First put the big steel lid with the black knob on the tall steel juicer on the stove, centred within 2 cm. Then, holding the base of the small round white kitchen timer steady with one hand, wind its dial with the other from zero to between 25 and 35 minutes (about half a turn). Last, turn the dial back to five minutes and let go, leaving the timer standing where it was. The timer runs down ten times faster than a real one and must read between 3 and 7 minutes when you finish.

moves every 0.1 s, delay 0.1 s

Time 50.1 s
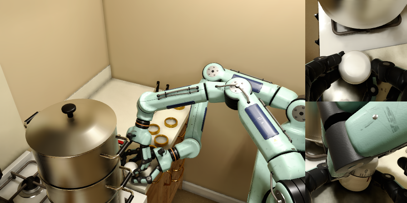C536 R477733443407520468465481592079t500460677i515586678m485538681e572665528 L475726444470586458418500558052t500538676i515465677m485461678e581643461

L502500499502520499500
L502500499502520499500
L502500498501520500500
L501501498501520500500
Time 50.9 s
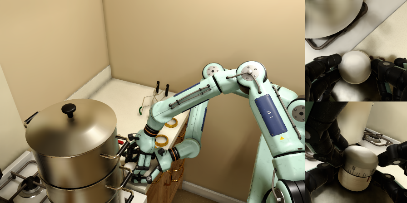C536 R477733443407520468465481592079t500460677i515586678m485538681e572665528 L476725444454587482464500593052t500538676i515465677m485462678e585620451

L501501498501520500500
L501501498500520499500
L500501497500520499500
L500501497501520499500
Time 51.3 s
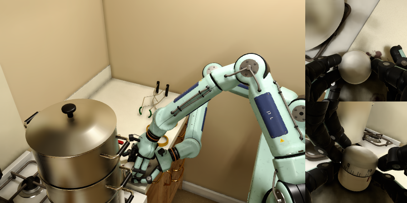C536 R477733443407520468465481592079t500460677i515586678m485538681e572665528 L476725443450587496492501600052t500538676i515465677m485462678e577607438

L500501497501519499500
L500501498500519499500
L500501498500520499500
R499500500500499500500 L499501497500520498500
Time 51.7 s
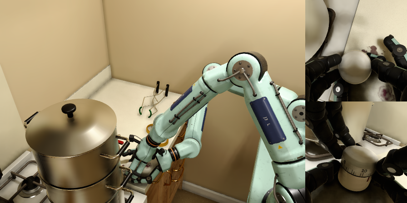C536 R477733443407520468465481592079t500460677i515586678m485538681e572665528 L476725443451587510520501598052t500538676i515465677m485462678e565597421

R499500500 L499501497501520498500
L499501498500520499500
L499501498500520499500
L499501498500520498500
